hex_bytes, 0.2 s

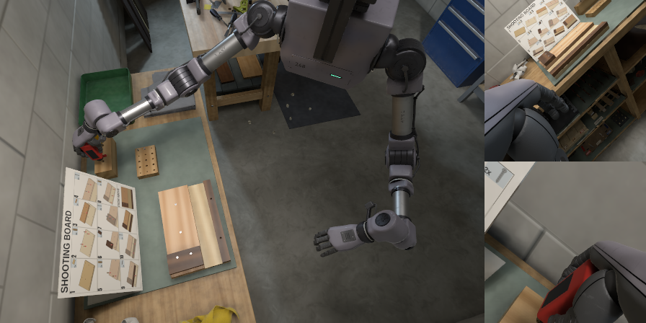R -582 940 569, 0 100 0, -96 0 -29, 36, tips 15 21 124, 23 72 125, 5 72 125, -13 70 122, -32 66 110. L 336 948 228, 0 100 0, 100 0 7, 88, tips 15 5 124, 25 -98 126, 5 -98 125, -15 -99 122, -38 -94 107. Base. Camera 1109, 2 87 49, 100 -2 0

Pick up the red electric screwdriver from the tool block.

800800800800800800C8780080080080080080080080080080080080080080080080080080080080080014E800800800800800800800800800800800800800800800800800800
